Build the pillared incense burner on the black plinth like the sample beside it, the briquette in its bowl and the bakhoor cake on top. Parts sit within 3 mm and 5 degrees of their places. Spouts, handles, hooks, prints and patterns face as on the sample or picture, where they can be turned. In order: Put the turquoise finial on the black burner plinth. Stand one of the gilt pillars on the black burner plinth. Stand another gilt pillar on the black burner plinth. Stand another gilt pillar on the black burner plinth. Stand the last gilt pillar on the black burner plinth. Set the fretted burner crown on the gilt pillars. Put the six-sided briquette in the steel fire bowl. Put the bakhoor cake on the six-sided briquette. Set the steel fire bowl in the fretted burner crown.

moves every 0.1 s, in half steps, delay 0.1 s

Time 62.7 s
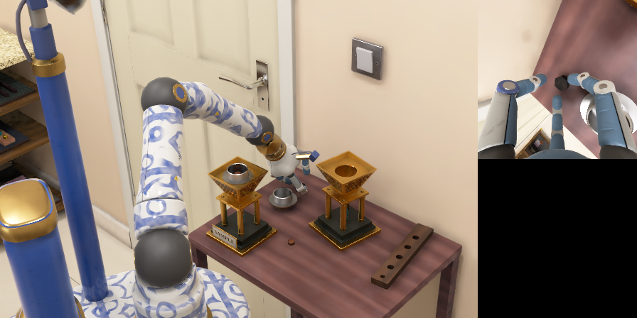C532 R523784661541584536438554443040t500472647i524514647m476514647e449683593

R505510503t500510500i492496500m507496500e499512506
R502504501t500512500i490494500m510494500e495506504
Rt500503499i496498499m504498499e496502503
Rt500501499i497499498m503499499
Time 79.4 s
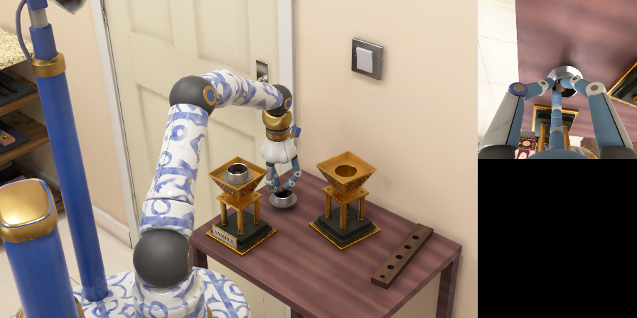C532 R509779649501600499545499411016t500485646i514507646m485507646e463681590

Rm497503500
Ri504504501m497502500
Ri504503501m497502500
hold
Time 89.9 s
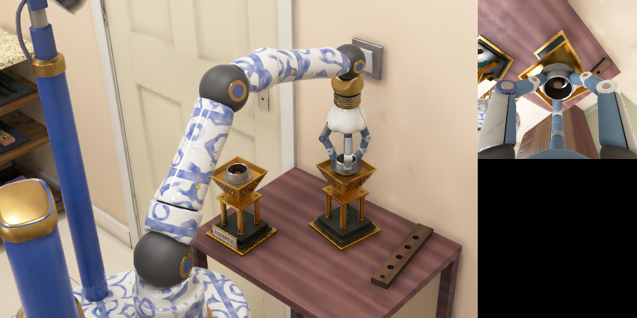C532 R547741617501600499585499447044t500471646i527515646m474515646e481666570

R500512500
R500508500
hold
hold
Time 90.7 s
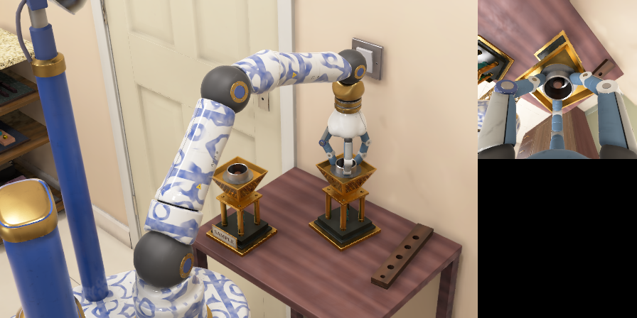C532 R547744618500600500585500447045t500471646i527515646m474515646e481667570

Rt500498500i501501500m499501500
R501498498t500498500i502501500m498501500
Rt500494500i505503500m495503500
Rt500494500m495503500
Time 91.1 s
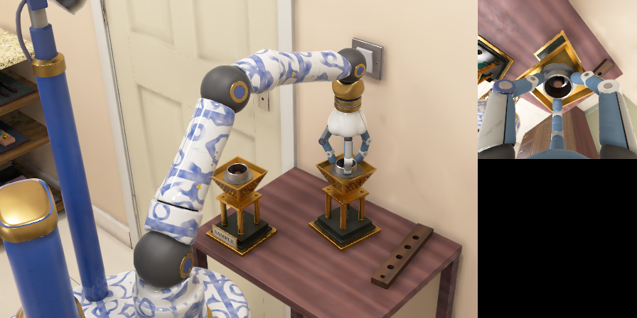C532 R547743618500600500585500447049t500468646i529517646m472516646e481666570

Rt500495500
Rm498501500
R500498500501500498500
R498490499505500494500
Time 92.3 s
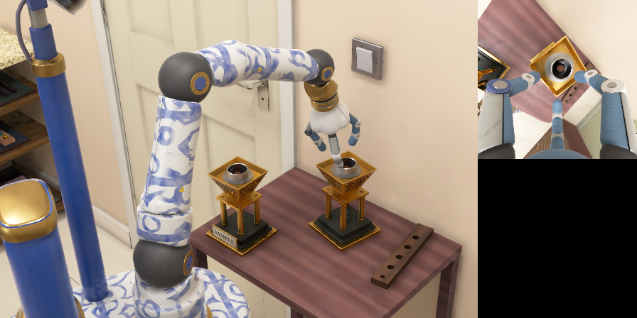C532 R541729612524594524584492446061t500461646i534519646m467519646e463648547

R474464471520500479500
R479476480517500484500
R487488486513500488500
R494496495505500494500
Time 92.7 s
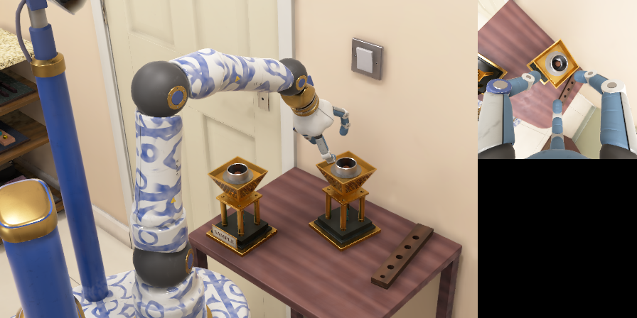C532 R536721606538584538582488444061t500461646i534519646m467519646e456643527

hold
R500498500500500500500
hold
hold
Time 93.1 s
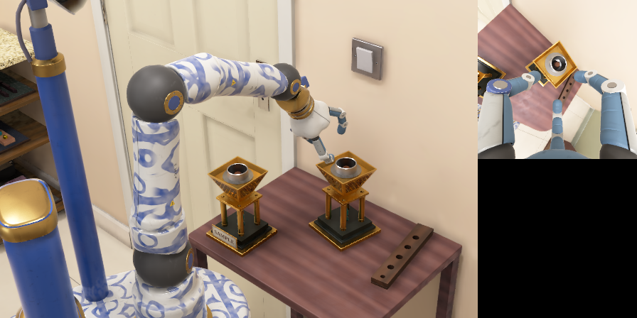C532 R535720606541582541582487444061t500461646i534519646m467519646e455643524

hold
hold
hold
hold
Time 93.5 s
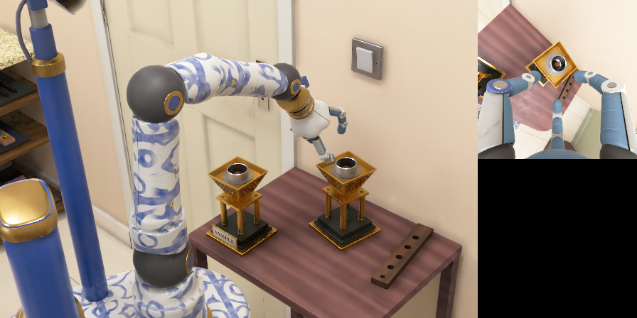C532 R535720606540582541582487444061t500461646i534519646m467519646e455643524

hold
hold
hold
hold
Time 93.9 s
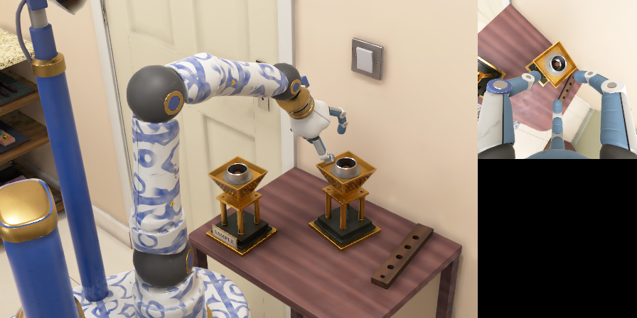C532 R535720606540582541582487444061t500461646i534519646m467519646e455643524

hold
R500500500
done
